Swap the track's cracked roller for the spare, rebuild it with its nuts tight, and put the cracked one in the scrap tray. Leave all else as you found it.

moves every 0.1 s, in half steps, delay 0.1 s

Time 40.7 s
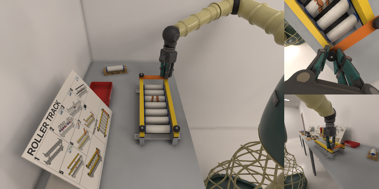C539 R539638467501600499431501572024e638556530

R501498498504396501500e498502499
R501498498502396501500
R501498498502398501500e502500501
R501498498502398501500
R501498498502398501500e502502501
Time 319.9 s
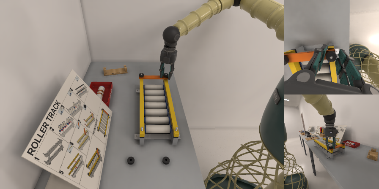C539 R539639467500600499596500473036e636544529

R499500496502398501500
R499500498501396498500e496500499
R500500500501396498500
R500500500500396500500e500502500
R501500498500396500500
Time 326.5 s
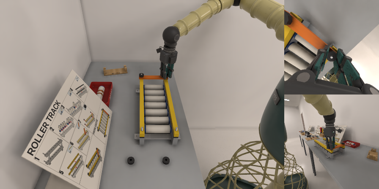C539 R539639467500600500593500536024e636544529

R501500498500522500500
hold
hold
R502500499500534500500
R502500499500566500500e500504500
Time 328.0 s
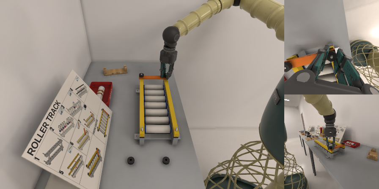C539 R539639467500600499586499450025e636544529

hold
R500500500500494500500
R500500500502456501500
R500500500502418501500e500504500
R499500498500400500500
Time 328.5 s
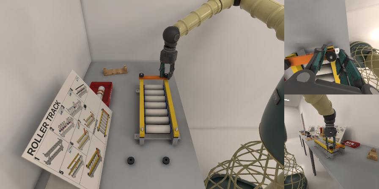C539 R539639467500600499592500461036e636543529

R501500498500396500500e500504500
R501500498501396498500
R501500498502396499500e499502502
R499500498502396501500
R500500500500396500500e500502500
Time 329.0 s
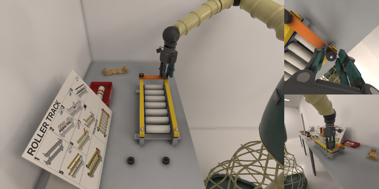C539 R539639467501600500584500554036e636544529

R500500500501398498500
R500500500500398500500e500504500
R499500498500396500500
R501500498502396501500e500502500
R501500498502396501500
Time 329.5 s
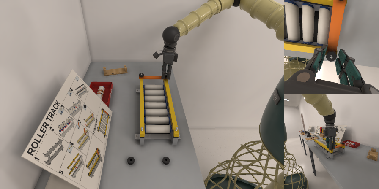C539 R539639467501600500502500600036e636544529

R501500498502396499500e498502499
R499500498501398498500
R499500498500404500500e500504500
R500500500500440500500
R500500500500478500500
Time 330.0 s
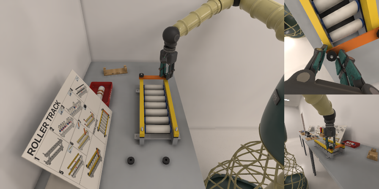C539 R539639467500600500419500559036e636544529

R501500498
R501500498500500500464
hold
hold
hold
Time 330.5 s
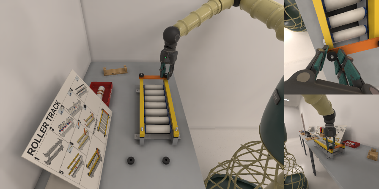C539 R539639467500600500414500551025e636545529

hold
hold
R502502499500540500500
R501502498500572500500e498502499
R502500501500568500500
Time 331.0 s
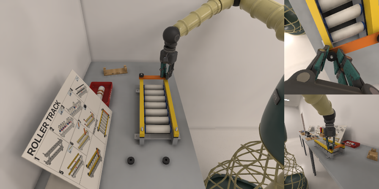C539 R539639467500600500424500565025e636544529

R502500501500546500500
R501500498502524501500
R502500501502510501500
hold
R501500498
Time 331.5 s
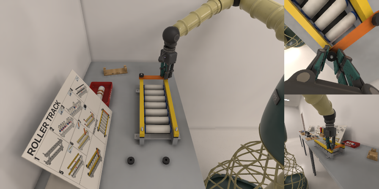C539 R539639467500600500444500583025e635544529

R501500498500502500517
hold
hold
R500500500
hold
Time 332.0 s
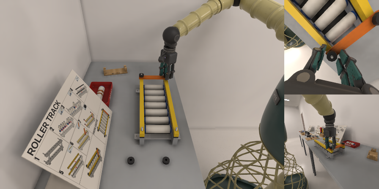C539 R539639467500600500445500583042e635544529

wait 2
R500500500500500500460
R500500500500500500460
R501500498500500500460
R501500498
hold
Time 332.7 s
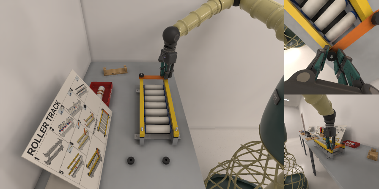C539 R539639467500600500444500583026e636544529

hold
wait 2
R501500498500544500500e498502499
R501500498500582500500
R501500498500576500500e498502499
R501500498500548500500
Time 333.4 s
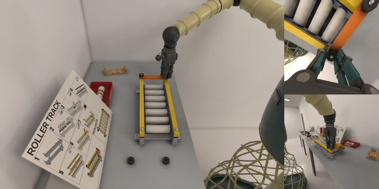C539 R539639467501600500476500597026e635544529

R501500498500526500500
hold
hold
R501500498500546500500e500500500
R501500498500584500500
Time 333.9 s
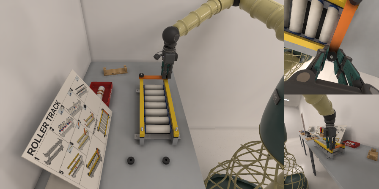C539 R539639467501600500495500600026e635544529

R501500498502574501500e498500499
R501500498502548501500
R502500499501532498500
hold
hold
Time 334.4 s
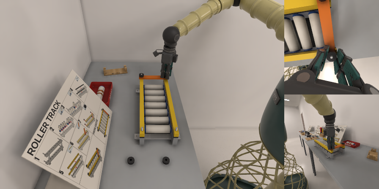C539 R539639467500600500540500592025e636544529

hold
R502500499500500500517
hold
hold
hold
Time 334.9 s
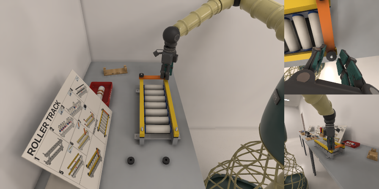C539 R539639467500600500541500591042e636544529

hold
hold
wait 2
R499474496500498500500
R498450485500492500500
R495450451500470500500e479480492
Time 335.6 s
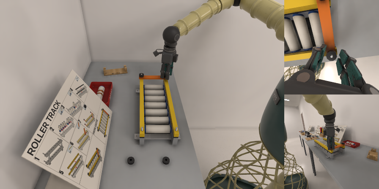C539 R539637467500600500540500592042e636543529

R492466417502446499500e452482486
R489484399502434499500e429482478
R489494393500430500500e421484471
R491498392500428500500e419486469
R494498390500428500500e418490466
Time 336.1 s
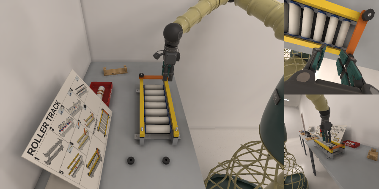C539 R537629449500600501499499600042e622538524

R491500392498430499500e414490459
R489500391498428499500e413488455
R489500391500428500500e410494450
R489500391500430500500e411498446
R489500391500430500500e412498442
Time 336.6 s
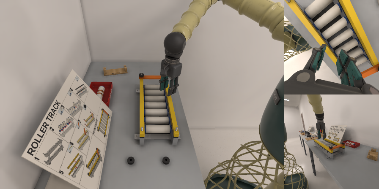C539 R535629419500600501436500577042e598535512

R491500393500430500500e416498437
R491502392498428499500e417504433
R491508392498428499500e420504430
R491512393499428502500e421510426
R491514393499430502500e424516422
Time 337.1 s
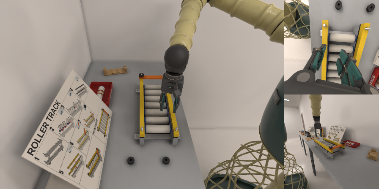C539 R533630387500600501401500513042e575535493

R491520393500430500500e426518417
R492528396500430500500e432522418
R490538402498430499500e437532416
R491550408498428499500e443540422
R492564425499428502500e452546428
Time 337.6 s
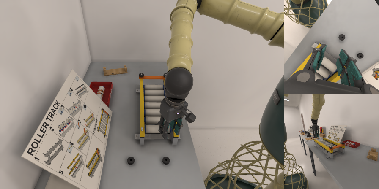C539 R531637358500600501415501448042e555540470

R495574445499430502500e463552446
R497566468499438502500e477544464
R499552487499450502500e488532482
R501530498498472501500
hold
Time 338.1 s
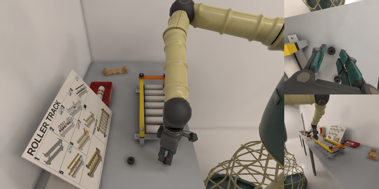C539 R530654345500600501460501408042e546552456

R499500502500500500500
hold
R500504500500498500500
R500518500500484500500
R499534502500468500500
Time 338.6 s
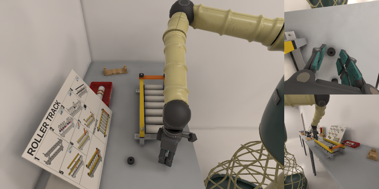C539 R530655345500600500464500407042e546553456

R499536502500460500500e496520493
R500528500500462500460e498518499
R500514500500478500460e499510498
R500504500500492500464
hold
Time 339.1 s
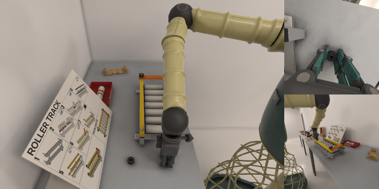C539 R530663345500600500493500400025e545556455

hold
hold
R500478500499496502500
R500456500500490500500e505470505
R502434501500474500500e508460508
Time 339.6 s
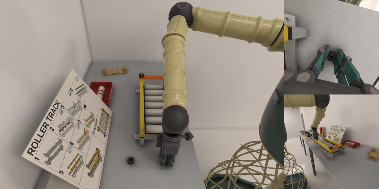C539 R530661345499600499495499400024e545555455

R503422503500460500500e513450514
R506412510502454501500e517444519
R510410517502452499500e522446527
R512410524501452498500e528448535
R517416534501452498500e534454543
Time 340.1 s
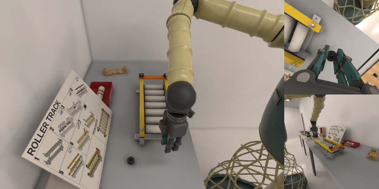C539 R531637348499600500534500406024e550541460

R524428548500452500500e542460556
R531440561500450500500e549470564
R533458566501450498500e551484570
R531480567502454499500e547496563
R523502552502460499500e533508545
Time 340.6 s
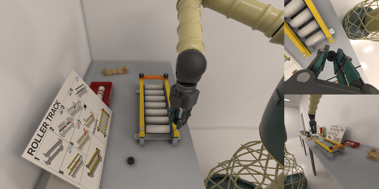C539 R538621361499600499570499428024e561532476

R514516531502466499500e517514528
R507516512
R503506505500494500500
hold
R500500500
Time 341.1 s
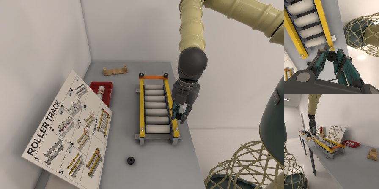C539 R541623369500600499585500448024e566534483

hold
hold
R501500498
hold
R500510500
R498528499
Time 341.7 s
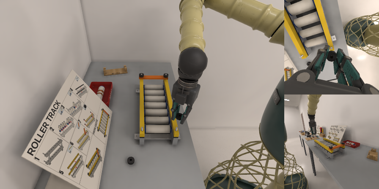C539 R541623369500600499585500447024e566534483

R498542499e490524493
R498548499e489530495
R498544499e490528497
R501532498e494522500
R501522498
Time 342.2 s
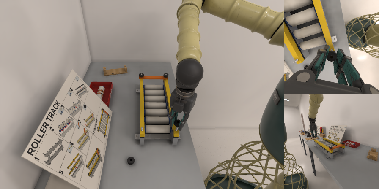C539 R541634369500600499585499447024e564540482

R500514500
R500510500
R500510500
R500508500
hold
